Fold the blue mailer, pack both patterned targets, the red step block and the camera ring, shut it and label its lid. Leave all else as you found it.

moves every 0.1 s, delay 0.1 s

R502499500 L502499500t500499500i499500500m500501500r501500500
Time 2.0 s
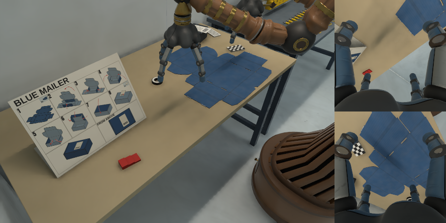C543 R594641553500600500428500430195t500390679i609500679m500609679r391500679e691594521 L507631457500600500572500570195t500610679i610500679m500390679r390500679e605594443

R503502511500505502500t500506500i494500500m500494500r506500500 L504503513500505502500t500494500i494500500m500506500r506500500
R505507527500512506500t500512500i489500500m500489500r511500500 L508509532500513504500t500488500i488500500m500512500r512500500
R507511541500518508500t500511500i489500500m500489500r511500500 L513515549500519506500t500489500i488500500m500512500r512500500
R508513549500522510500t500508500i489500500m500489500r511500500 L515518558500522507500t500492500i489500500m500511500r511500500
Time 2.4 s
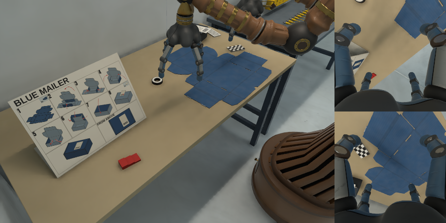C543 R594644560495600500420496440181t500400679i601500679m500601679r399500679e693595523 L508634466497600500580503560181t500600679i600500679m500400679r400500679e607595444

R508513552500523511500t500505500i489500500m500489500r511500500 L515519561500523507500t500495500i489500500m500511500r511500500
R508513551501523511500t500505500i489500500m500489500r511500500 L514519561501523507500t500495500i489500500m500511500r511500500
R507514551501524511500t500506500i489500500m500489500r511500500 L514519560501524508500t500494500i489500500m500511500r511500500
R507514550501524511500t500507500i489500500m500489500r511500500 L514520559501524508500t500493500i489500500m500511500r511500500
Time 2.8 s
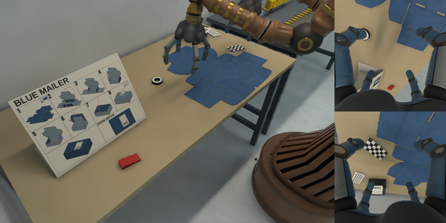C543 R597649581482598504407485467162t500407679i589500679m500589679r411500679e699597527 L513642490488599502594511533161t500593679i588500679m500412679r412500679e615598448

R508514551501523511500t500508500i489500500m500489500r511500500 L514519560501524508500t500492500i489500500m500512500r511500500
R508514551501523511500t500508500i489500500m500489500r511500500 L514519561501524508500t500491500i488500500m500512500r512500500
R508514551501524511500t500509500i489500500m500489500r511500500 L514519561501524508500t500491500i488500500m500512500r512500500
R507514551501524510500t500509500i489500500m500489500r511500500e496498505 L514519560502524507500t500491500i488500500m500512500r512500500
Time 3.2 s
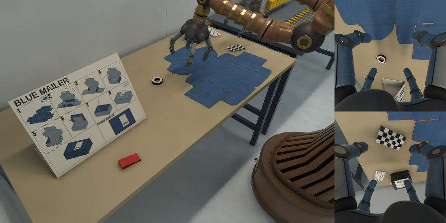C543 R599656606469594514405468505136t500418679i574500679m500574679r426500679e702598530 L519652520478597509597523492134t500582679i573500679m500428679r427500679e618599452

R507513551501523510500t500509500i488500500m500488500r512500500e492497506 L514519560502523507500t500491500i488500500m500512500r512500500
R507513550502523511500t500509500i488500500m500488500r512500500e492496508 L513519560501524508500t500491500i488500500m500512500r512500500
R507513550502524511500t500510500i488500500m500488500r512500500 L513519560501524508500t500489500i488500500m500512500r512500500
R506514550501524511500t500511500i487500500m500487500r513500500 L513519560502524507500t500488500i487500500m500512500r512500500
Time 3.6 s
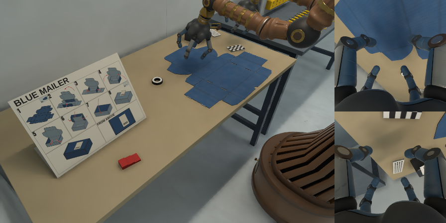C543 R602663629462589526419455537110t500430679i560500679m500560679r440500679e699597533 L525662547473595518585532459108t500570679i558500679m500442679r442500679e617597458

R506512545501521510500t500512500i487500500m500487500r513500500 L512517554502522507500t500488500i487500500m500513500r513500500
R505510538502518508500t500513500i487500500m500487500r513500500 L510513546502518506500t500487500i487500500m500513500r513500500
R504506525502513505500t500513499i494500499m500494499r506500499 L507508530501512504500t500487500i494500500m500506500r506500500
R502501509t500513499i494500499m500494499r506500499 L503502511501505502500t500487500i495500500m500505500r505500500
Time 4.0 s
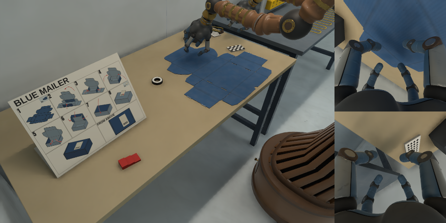C543 R604668649461584538440445558079t500445679i544500679m500544679r456500679e694594538 L530669570472592527566539436076t500553679i543500679m500457679r457500679e612593466

Rt500513500 Lt500498499i497500499m500503499r503500499
Rt500502499i493500498m500493498r507500498 Lt500494498i487500496m500513496r513500496
Rt500509496i481500493m500481493r519500493 Lt500496500i499500500m500501500r501500500
Rt500501500i501500500m500501500r499500500 Lt500496501
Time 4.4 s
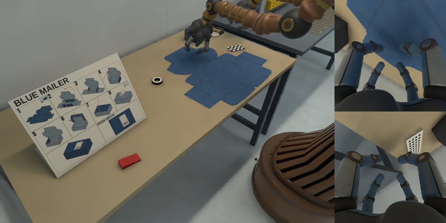C543 R604668650461583540442444559061t500457678i538500677m500538677r462500677e694594539 L530669571471591529564541435059t500544678i535500677m500465677r465500677e612592467

Rt500508498i495500498m500495498r505500498 Lt500497501
Rt500497502i509500504m500509504r491500504 B500501500
Rt500499500i501500501m500501501r499500501 B496506500
Rt500504499i494500498m500494498r506500498 B490515500
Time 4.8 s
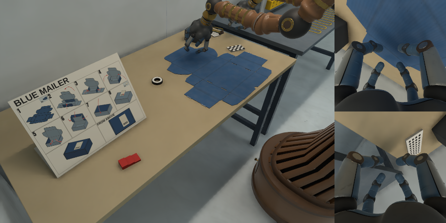C543 R604668650461583540442444559055t500461677i535500677m500535677r465500677e693594538 L530669571471591529564541435059t500540679i539500679m500461679r461500679e612592467

Rt500500501i504500501m500504501r496500501 B483526499
B477536499
B472543500
R499498497 B469549500
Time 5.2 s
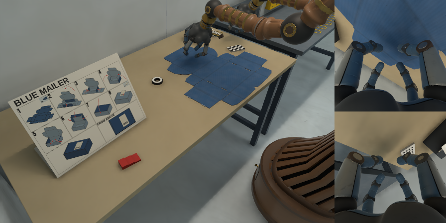C543 R602668638461583540442444559056t500461678i537500678m500537678r463500678e691594526 L527669560471591528564540435059t500540679i539500679m500461679r461500679e609593455

B467552499
B466553499
B467552499
B468550499
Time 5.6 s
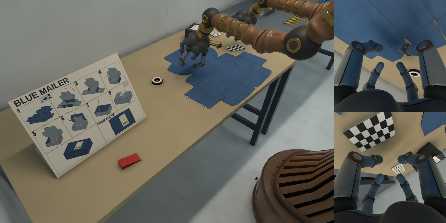C543 R594668608461583540442444559059t500461679i540500678m500540678r460500678e685594500 L520669531472591529564541435059t500540679i539500679m500461679r461500679e603592429

B471545499
B476538500
B481529500
B487520500
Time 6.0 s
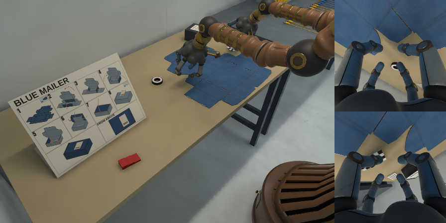C543 R590668589462583541442444559060t500460679i540500678m500540678r460500678e679594478 L516669511472591529564541435059t500540679i539500679m500461679r461500679e597592407

B494510500
L502499502
hold
hold
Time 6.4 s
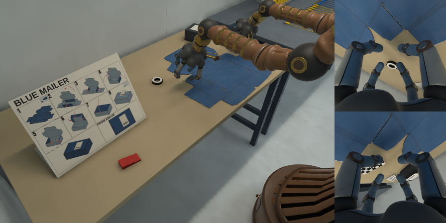C543 R589668583462583540442444559060t500460679i540500678m500540678r460500678e678593472 L514670505472591529564541434059t500540679i539500679m500461679r461500679e595592401

hold
hold
hold
hold
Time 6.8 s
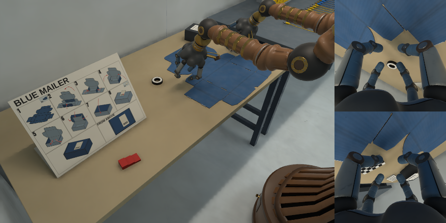C543 R589668583461583540442444559060t500460679i540500678m500540678r460500678e678594471 L514669505472591529564541435059t500540679i539500679m500461679r461500679e596592401

hold
R502499502 L502499501
R502499502 L502499502
R502499501
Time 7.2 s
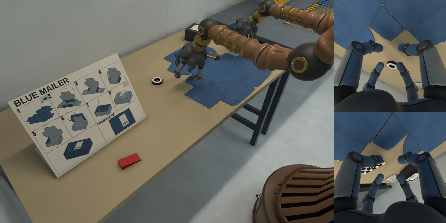C543 R589668584462583540442444559060t500460679i540500678m500540678r460500678e678594471 L514669506472591529564541435059t500540679i539500679m500461679r461500679e596592401

hold
hold
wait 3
R501498499 L502498499500501500500
hold
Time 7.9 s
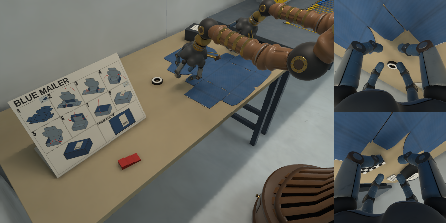C543 R589668584462583540442444559060t500460679i540500678m500540678r460500678e678593472 L514669506472591529564541435059t500540679i539500679m500461679r461500679e595592401

hold
R501499499 L501499499
hold
R502500499 L501501499
R502509498 L503509500
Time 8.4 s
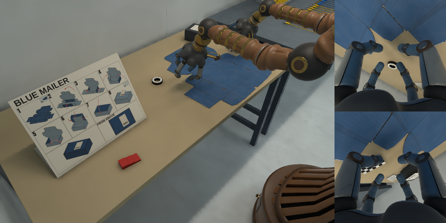C543 R589668584462583540442444559060t500460679i540500678m500540678r460500678e678594472 L515669506472591529563540434059t500540679i539500679m500461679r461500679e596592401

R503519498 L505518500
R503519498 L505518500
R502513498 L503513499
R501510498 L503510499
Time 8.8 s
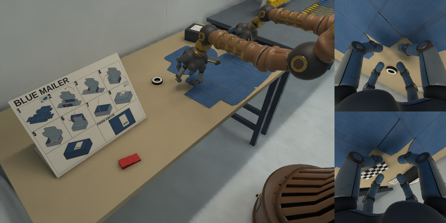C543 R590675583462583540442444559060t500460679i540500678m500540678r460500678e678594472 L516676506472592529563540434059t500540679i539500679m500461679r461500679e596592401

R501510498 L502509499
R501505499 L502506499
hold
Rt500496502 Lt500504501
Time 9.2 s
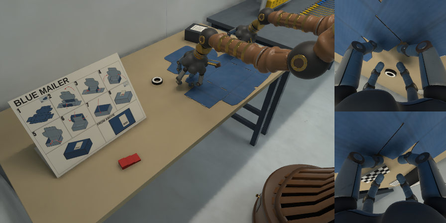C543 R590678583461583540442444559057t500463677i540500678m500540678r460500678e678593473 L517679506472592529563540434056t500536678i539500679m500461679r461500679e596592402

Lt500505502
R501501499t500495502
R501500495t500494502 L505500500t500506502
R502499491t500494503 L509499499t500506503
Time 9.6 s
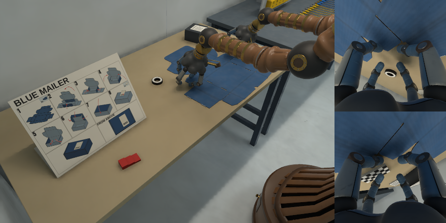C543 R590678582462583540442444559057t500463678i540500678m500540678r460500678e678593473 L517679506472592529563540434056t500537678i539500679m500461679r461500679e596592402

R508499485t500493503 L514499493t500507503
R516499480 L518500485
R522500476t500494502 L520501480t500506502
R524501473t500494502 L521501477
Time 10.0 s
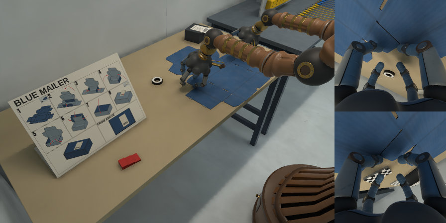C543 R594677576462583541442444559059t500461679i540500678m500540678r460500678e684597468 L522679502472591529563540434058t500539679i539500679m500461679r461500679e600595398

R524502473 L521502476
R525502473t500495501 L522502477
R525502473 L521502477t500506502
R524502473 L521503476t500507502
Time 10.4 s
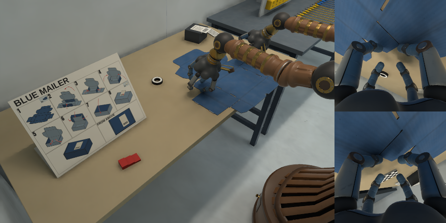C543 R604677564462583541442444559060t500460679i540500678m500540678r460500678e700602462 L531678492472591530563541434058t500539679i539500679m500461679r461500679e611600389

R524502474t500495501 L521503476
R523502475 L520502478
R515502484 L513502485t500508502
hold
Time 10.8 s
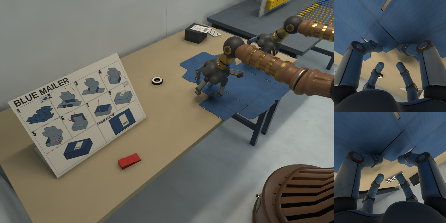C543 R613677554462583541442444559060t500460679i540500678m500540678r460500678e718605458 L539678483472591530563541434058t500539679i539500679m500461679r461500679e622604382

Lt500508502
R500501500
R500498500t500491502i504500501m500504501r496500501 L500500499t500510502i503500500m500497500r497500500
R499481499500500501500t500484501i510500500m500509500r491500500 L498483503499502500500t500517502i509500500m500491500r491500500
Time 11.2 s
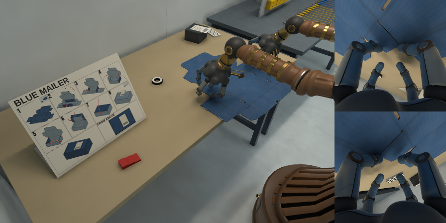C543 R614677553462583540442444560060t500460678i540500678m500540678r460500678e720605458 L539678483472592529563540434059t500540678i539500679m500461679r461500679e623604381

R500465494501500501500t500480500i512500500m500512500r488500500 L498467506498505500500t500522501i512500500m500488500r488500500
R507471473502500502500t500491499 L508472507496511499500t500509500
R514487450503501503500t500501499i505500500e552498500 L522490506492517497500t500497499
R518496438503501503500t500506500e559494502 L529499506490520497500t500493499
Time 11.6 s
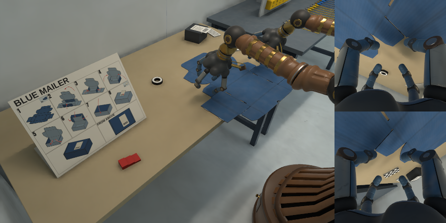C543 R615667546460582542443442559090t500442679i551500679m500551679r449500679e727605458 L541669485477593527555536425090t500559680i551500679m500449679r449500679e621603382

R518498435503500503500 L529501506490520497500t500495499
R518500435503500503500 L529503507491520496500
R518501434503500503500 L529504506491520496500t500499500
R518501434503500503500e534491498 L528504506490521496500t500499500
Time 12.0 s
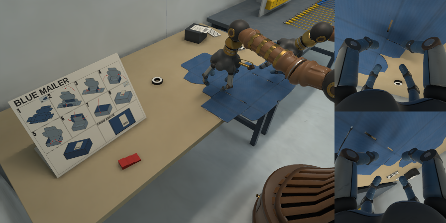C543 R623666518457578546447437556085t500447679i552500679m500552679r448500679e751602457 L554670488488598519530521407084t500553679i552500679m500448679r448500679e618602386

R518500434502500503500e529491498 L529503506490521496500
R517500434502500503500e523492497 L529503506490520496500
R517502437503500503500e518493496 L528505506491519497500
R513512451503495503500e514494499 L522512504493515497500
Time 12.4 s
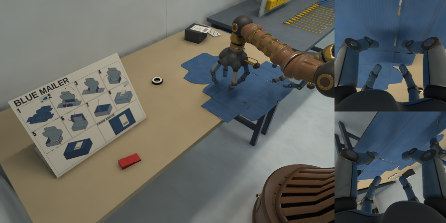C543 R630666489454574549450432554085t500447679i553500679m500552679r448500679e764598456 L567672491497600506500506400084t500552679i552500679m500448679r448500679e614601391

R508524467503490503500e512495504 L514520502495510498500
R502533482503487504500e508496508 L507526502
R499535493503486504500e505497509 L502527500
R500523499502490503500e502498507 L501517499
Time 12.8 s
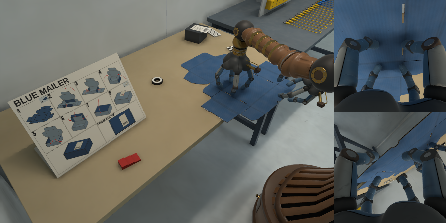C543 R632677477443568546447427543085t500447679i553500679m500552679r448500679e769596457 L573682492500600500487500401083t500552679i551500679m500449679r448500679e611599396

L501512497500500500500
hold
hold
R499500500 Lm500498501r499499501
